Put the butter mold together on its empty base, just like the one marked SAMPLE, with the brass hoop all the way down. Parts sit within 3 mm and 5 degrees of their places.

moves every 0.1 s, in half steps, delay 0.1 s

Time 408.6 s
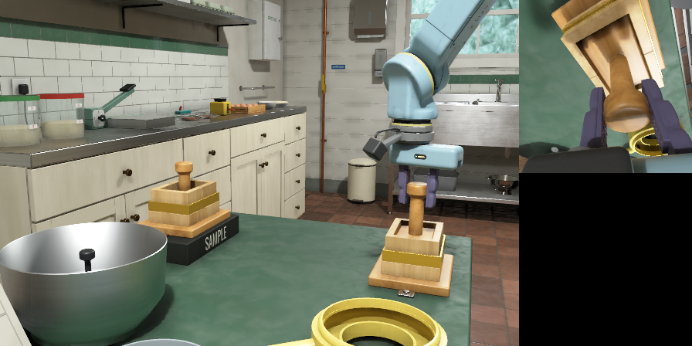C510 R561549451498600499579501439032e599441408

R502510500
R500512500
R500512498
R500510500
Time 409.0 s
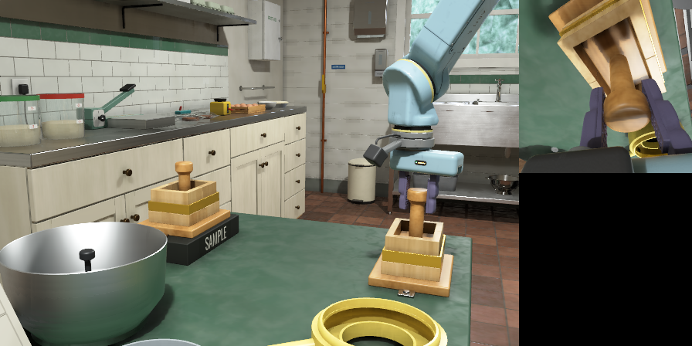C510 R561551451498600499579501439032e597442409

R500510500
R500510500
R500510500
R500510500
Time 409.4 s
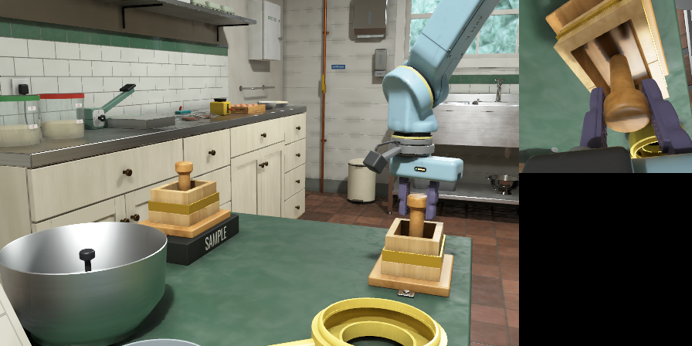C510 R561554451498600499579501439032e596443409

R500512500
R500512500
R500508500
R500504500
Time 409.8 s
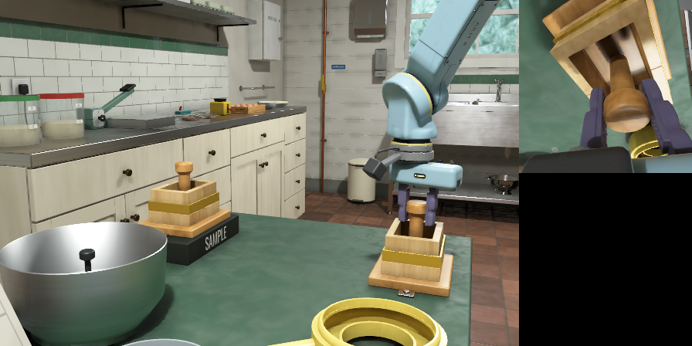C510 R561556451498600499579501439032e594444410

hold
hold
R500500500
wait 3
R500500500500500500516
hold
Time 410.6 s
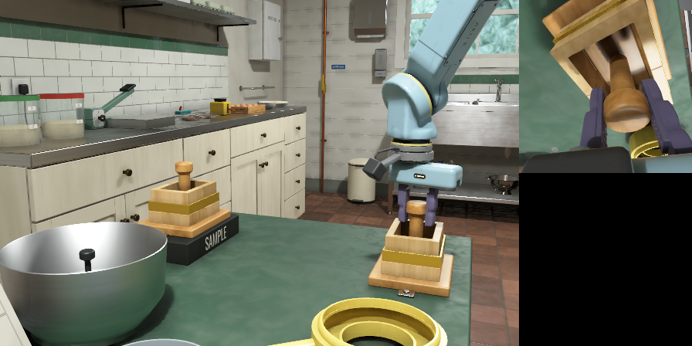C510 R561557451498600499579501439032e593444410

hold
hold
hold
R496500502
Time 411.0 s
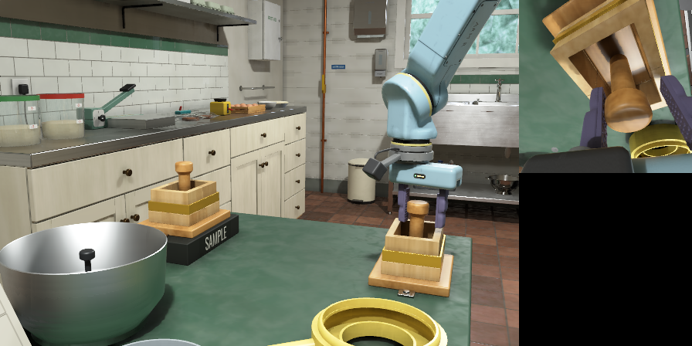C510 R561557451499600499579501439048e593444410

R494498504
R496484502
R500462500500500500506
R498432496
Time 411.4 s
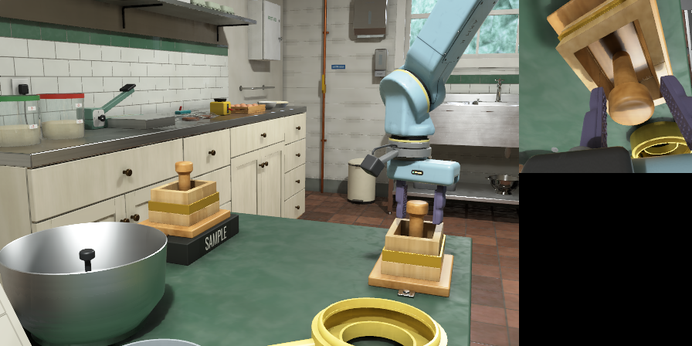C510 R560554451499600499579500439048e594443410

R490412488500500500518
R476416468
R463434453500500500511
R465456456
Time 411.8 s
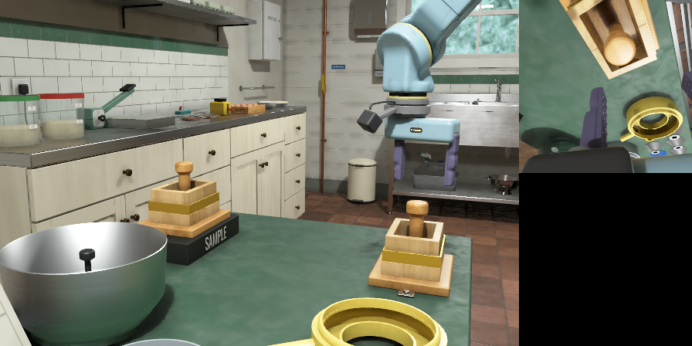C510 R556537446498600499579501439068e606438406

R478476470
R486488482
R492494492
hold
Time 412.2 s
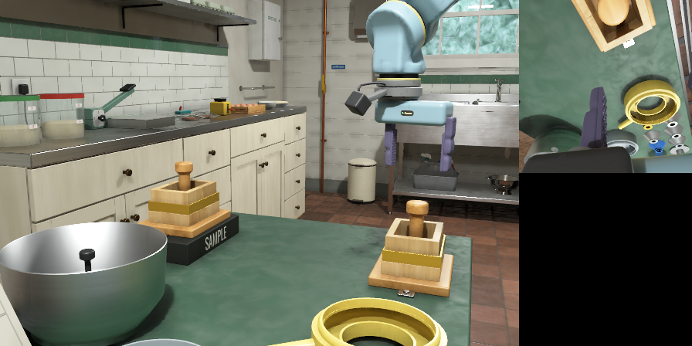C510 R552532441499600499579501439071e609437403

hold
R500500498
hold
hold
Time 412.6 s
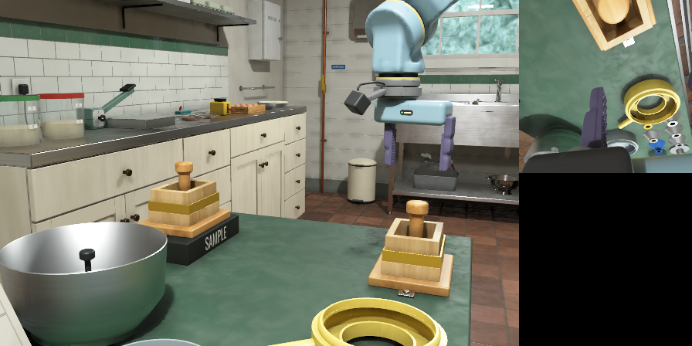C510 R552531440498600499579501439071e609437403

hold
hold
hold
hold
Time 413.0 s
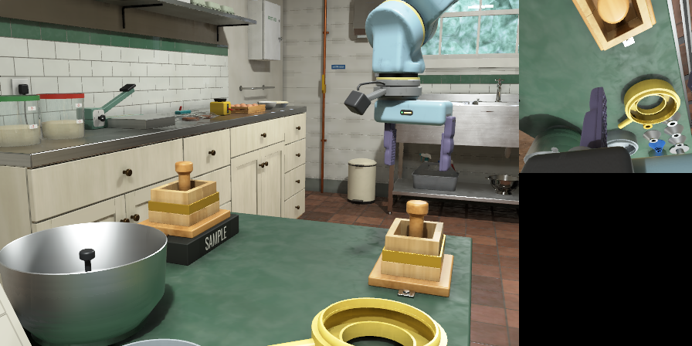C510 R552531440498600499579501439071e609437403

done
